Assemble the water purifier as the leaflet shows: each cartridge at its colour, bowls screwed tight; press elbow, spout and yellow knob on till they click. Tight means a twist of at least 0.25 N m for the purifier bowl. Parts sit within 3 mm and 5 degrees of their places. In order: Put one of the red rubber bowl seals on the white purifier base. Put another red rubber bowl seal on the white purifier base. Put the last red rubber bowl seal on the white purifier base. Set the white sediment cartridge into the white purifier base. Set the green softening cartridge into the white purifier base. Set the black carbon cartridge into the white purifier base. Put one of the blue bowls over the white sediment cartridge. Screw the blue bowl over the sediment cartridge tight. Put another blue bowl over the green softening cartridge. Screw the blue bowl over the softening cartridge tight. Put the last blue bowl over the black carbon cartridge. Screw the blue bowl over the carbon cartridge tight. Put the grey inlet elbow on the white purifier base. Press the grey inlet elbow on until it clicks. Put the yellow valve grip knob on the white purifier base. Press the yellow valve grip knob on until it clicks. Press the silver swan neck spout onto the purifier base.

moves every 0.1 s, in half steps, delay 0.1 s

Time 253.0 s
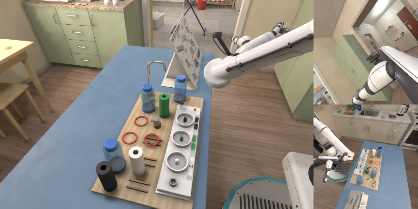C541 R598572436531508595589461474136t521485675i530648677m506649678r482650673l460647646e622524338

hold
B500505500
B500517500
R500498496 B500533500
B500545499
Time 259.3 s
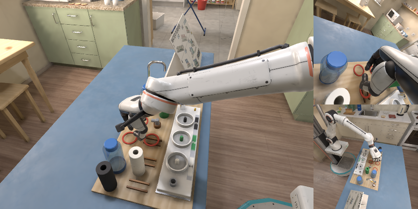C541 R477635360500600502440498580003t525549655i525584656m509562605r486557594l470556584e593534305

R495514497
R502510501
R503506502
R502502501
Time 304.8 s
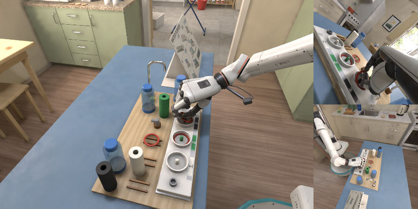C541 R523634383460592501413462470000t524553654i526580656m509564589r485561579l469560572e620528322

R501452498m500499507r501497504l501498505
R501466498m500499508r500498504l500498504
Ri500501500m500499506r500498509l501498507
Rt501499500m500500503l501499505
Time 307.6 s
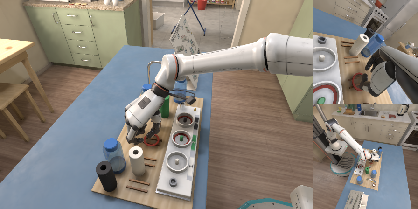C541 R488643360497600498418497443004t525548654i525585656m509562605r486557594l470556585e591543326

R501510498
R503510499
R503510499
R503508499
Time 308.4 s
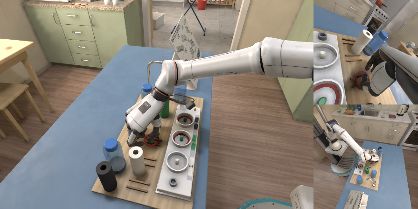C541 R488648360497600498418497443004t525548654i525585656m509562605r486557594l470556585e590544327

R502504501
R501498498
Rt499499501
Rt499499501
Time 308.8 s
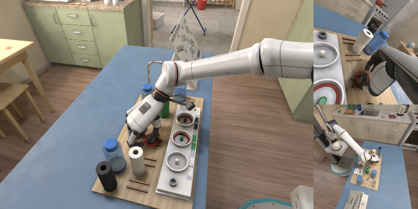C541 R488649360497600498418497443004t524549654i525585656m509562605r486557594l470556585e590544327

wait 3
R502498501t500504501i500496500
Ri500495500
Rt500504500i500495500
Rt500504500i501495500
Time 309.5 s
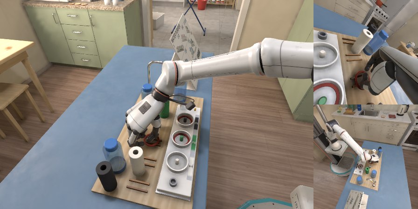C541 R488649360497600498418497443000t524552655i526581657m509562605r486557594l470556585e590544327

Ri501495500
Rt500503500i501495500
Rt500504500i500495500
R501500498t500500499i500499499
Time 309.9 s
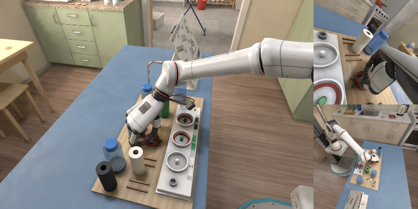C541 R488648360497600498418497443000t524555655i526577658m509562605r486557594l470556585e590544327

Rt501503498i501497497m500500497r500500497l500500498
Rt501505497i501495496m500499495r500500496l501500496
Rm500500495r500500496
R501500498t501506497m500500495r500500496l501501496
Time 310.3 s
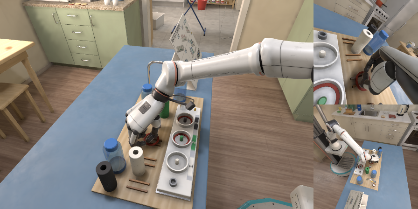C541 R488649360497600498418497443000t524555654i527577657m509561601r486557590l470556581e590544327

Rm500500496r500500496l501501496
Rm500500496r500501496
Rm500500496r500501496l500501497
R501502498m500500496r500501496l500501497
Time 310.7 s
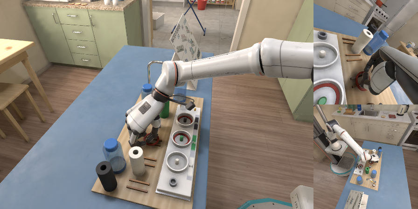C541 R488649360497600498418497443000t524555654i526577657m509562595r486558585l470557577e590544327

Rm500500496r500501496l500501497
Rt501506498m500501496r499501497l500501497
R503500499
Rm500502498r499502498l500501498
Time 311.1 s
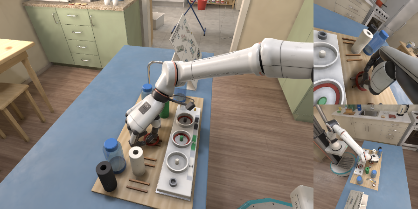C541 R488649360497600498418497443000t524555654i526577657m509563590r486559581l469559573e590544327

hold
hold
R501482498
R504464498
R516442488497500505500
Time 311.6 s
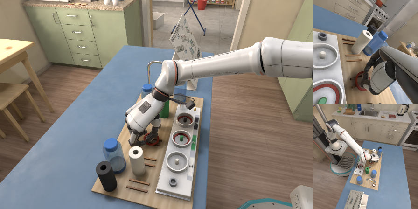C541 R488645359497600498418497443000t524555655i526577657m509564589r485560580l469560572e591543326

R533434475491500511500
R550440461487500518500
R560458451486500520500
R562472443485500519500
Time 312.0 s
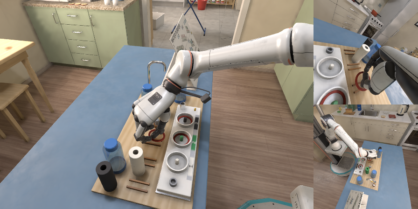C541 R496633351485598491419482444000t524555655i526577657m509564589r485560580l469560572e603533319

R562480439483500518500
R558488434483498518500
R553494436487498515500
R541502448490500510500
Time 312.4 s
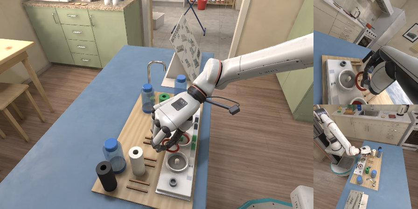C541 R508629337471594482423465447000t524555655i526577657m509564589r485560580l469560572e615526312

R529508461
R515514478496498500500
R505512491
R501508498
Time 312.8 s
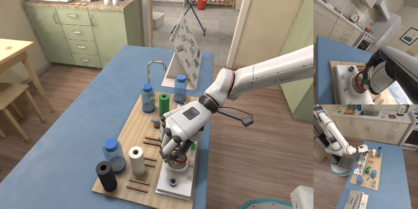C541 R511632331468593479424462448000t524555655i526577657m509564589r485560580l469560572e617525310

hold
hold
hold
R502500501
R500504500
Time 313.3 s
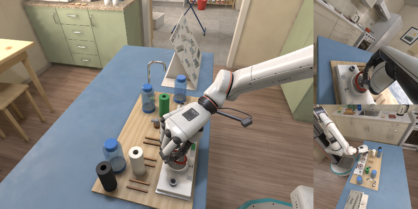C541 R511632332469593478424462448000t524555655i526577657m509564589r485560580l469560572e616525310

R500508500
R498508499
R500508500
R501508498
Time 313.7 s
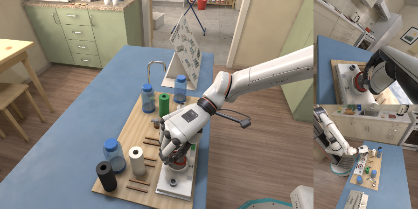C541 R511634332469593478424462447000t524555655i526577657m509564589r485560580l469560572e615525311

R503508499
R503508502
R505508503
R504506500
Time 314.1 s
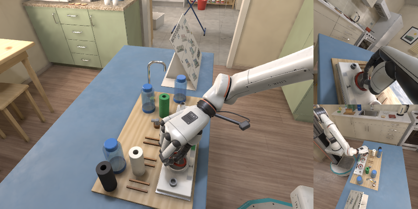C541 R511636332469593478424462448000t524555655i526577657m509564589r485560580l469560572e614526312

R502496501
hold
hold
hold
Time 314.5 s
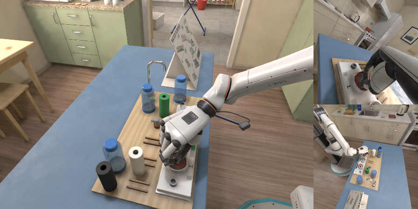C541 R511636332469593478424462448000t524555655i526577657m509564589r485560580l469560572e614526312

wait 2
R504498500t501503498i500496499
R506496501t500501500i500499500
R507496504t500499500i500501500
R507496504t500498500i500502499
R503486502t500497500i500502499
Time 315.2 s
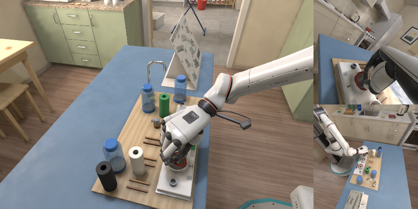C541 R512635332469593479424462448000t524555655i526579657m509564589r485560580l469560572e615526312

R502474501t500496500i500502499
R503460499t500495500i499505500m500499505r500499502l501498503
R503452499m500499508r500499505l500498505
R501466498m500500508r500499505l501497508
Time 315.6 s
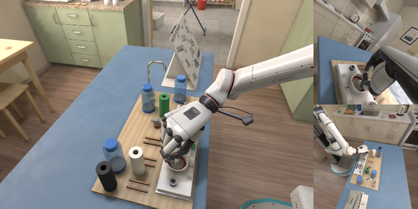C541 R512629332469593479424462448002t524550655i525583656m509563592r486559581l469558574e618524309

Ri500501500m500500503r500498509
Rm500500503l500500504
Rm500500503r500499506l500500502
R502498501l501500502
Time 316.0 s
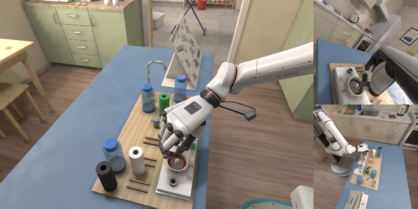C541 R512626332469593479424462447004t524548655i525585657m509563599r486557591l469556581e619524308

R502494501m500500503r500500502l501500502
R500492500m500500503l501500502
R501492498m499500503
Rm499500503
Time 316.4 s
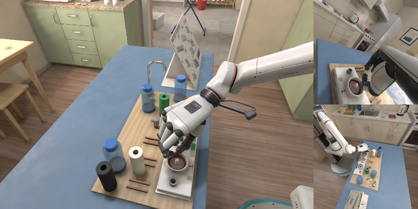C541 R512625332469593478424462448004t524548655i525585657m509563602r486557593l470556584e619524308

hold
Rm500499502
hold
Rt500495506i498506508
Rt500478518i496526519
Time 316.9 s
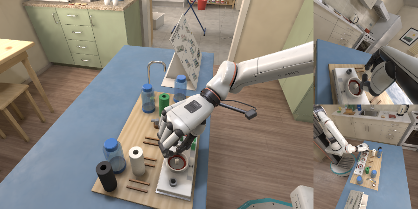C541 R512625332469593478424462448006t524547656i525588660m509561606r486557594l470556584e619524308

Rt501461522i495547520
Rt500449513i498546509
Rt498461502i501527500
Ri501514497
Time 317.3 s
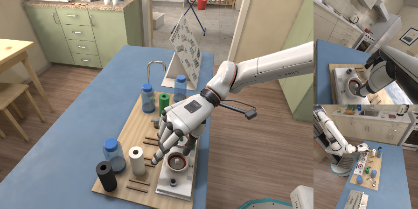C541 R512625332469593478424462448088t523492678i521642678m509562606r486557594l470556584e619524308

Rt498492498
hold
Rt499504501i500497501
R500488500499504497500t500510502i500491502
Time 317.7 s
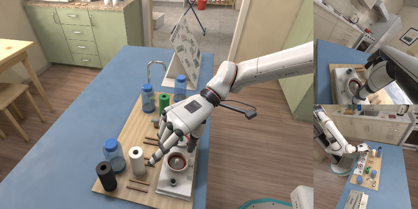C541 R512625332469593478424462448098t521485675i521647677m509562606r486557594l470556584e619524308

R496478502496510495500t500514501i500488501
R489474503488522489500i500489500
R484476504481534480500i500490500
R479478504476544477500i500488500
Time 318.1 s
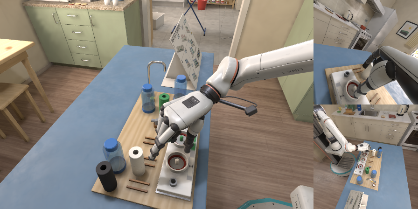C541 R510621333474593475413466464074t521501678i521631678m509562606r486557594l470556584e621523305

R478480506472550477500t500503498i500488500
R477484508468554479500t500509500i500489500
R476486509468554484500t500512500i500490500
R476488509466554487500t500512500i500495500
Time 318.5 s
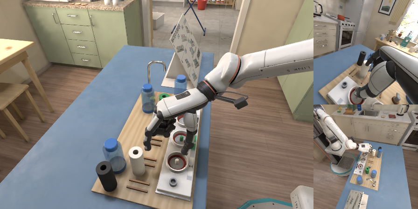C541 R505617334478589461403479507058t522509677i521616678m509562606r486557594l470556584e623522303

R476488509466556492500t500511500i500497500
R477492508465556496500t500501500i500497500
R478492506465556501500t500502500i501492499m500500497r500501498l500500499
R478494506468556505500t500503500i500499500m500501500r500500501l500499501
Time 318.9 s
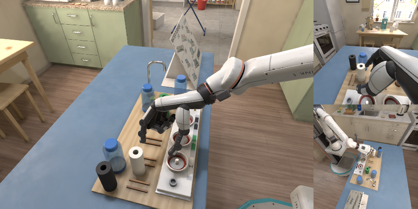C541 R499615335463578450414491550048t522516677i522610678m509562605r486557593l470556584e625521300

R479496504473552507500i500499500r500500501l500500501
R477500503479544509500t500503500i500504500m500500502l501500501
R477502501484536507500i500502500
R480508498491524504500
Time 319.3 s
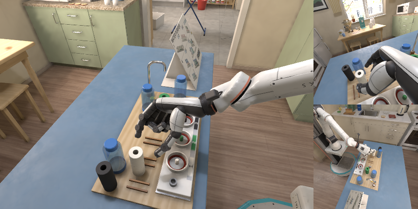C541 R492614336442566453436499577045t522520677i522611678m509562606r486557594l470556585e627520297

R486514497496512502500
R490512497
R495508497
hold
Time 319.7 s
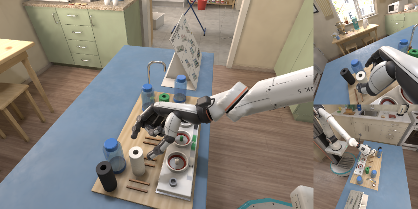C541 R489617336439565455440500580045t522521677i522612678m509562606r486557594l470556585e625521297

hold
hold
R496508495t500506500i500495500
R489518491
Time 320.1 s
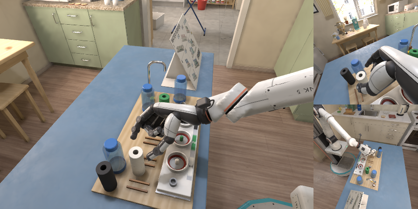C541 R489618336439565455440499580043t522522677i522611678m509562606r486557594l470556585e624521298

R485524489t500505500i500495500
R487522490t500505500i500495500
R491520492i500495500
R492516493t500504500i500495500
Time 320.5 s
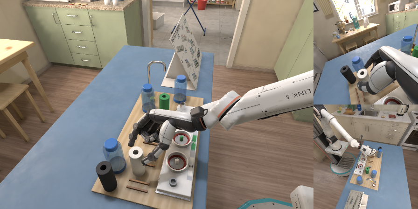C541 R486623333439565455440500580033t522529677i522604678m509562606r486557594l470556585e620522299

R496510495t500505500i500495500
Ri500495500
Rt500504500i500495500
Rt500504500i499495500
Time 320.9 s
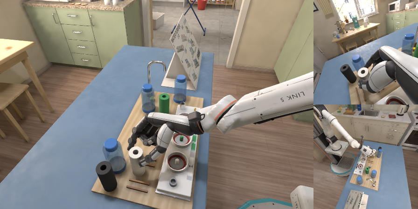C541 R485625333439565455440500580025t522534677i522598678m509562606r486557594l470556585e619522300

R503498499498500499500t500505500i499495500
Rt499500500i500499500
Rt500505498i501494498m500500498r500500498l500500499
Rt501511497i502488497m500499495r500500496l500500496
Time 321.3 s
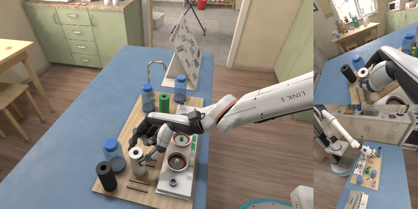C541 R485625333439565454440500580022t521535677i522596678m509562605r486557594l470556584e619522300

R502498501t501516496i501485496r500500496l501500496
Rm500500495r500500496l501501496
R502494501m500500495r500500496l501501496
R503480499t502514497m500500496r500500496
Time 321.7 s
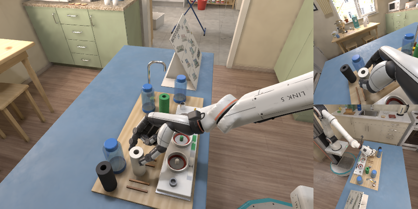C541 R485624333439565454440501580020t521537676i521595678m509561598r486557588l470557579e619522300

R504466500501498503500m500500496r500501496l500501497
R517456503501492503500m500500496r500501496l500501497
R531454506500484500500i502486497m500500496r500501496l500501497
R543454509500480500500m500501496r500501496l500501497
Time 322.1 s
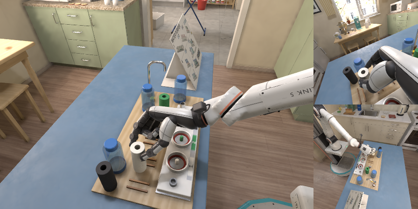C541 R488616333441565451436499576020t521537676i521595678m509561593r486558583l470558575e625521298

R567464513500470500500
R588472515500462500500m500502498r499502498l500501498
R593480518499462497500
R586488514499466497500
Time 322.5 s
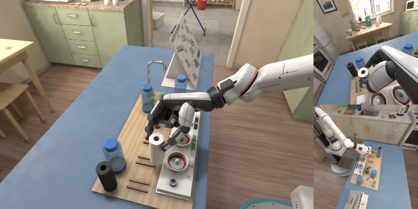C541 R506609336454565440420499560021t521537676i521595678m509563590r486559580l469559572e630520297

R569498512498474499500t501514497m500501499r500502499
R549506507498484499500
R525510505498492499500
R507510499
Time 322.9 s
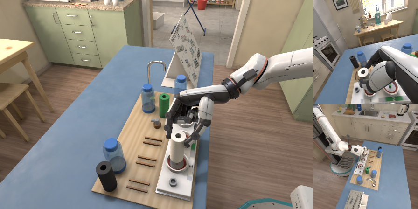C541 R517610337462565434413499550022t521537676i521595678m509564589r486561579l469559572e631520298

R500508500
hold
hold
hold
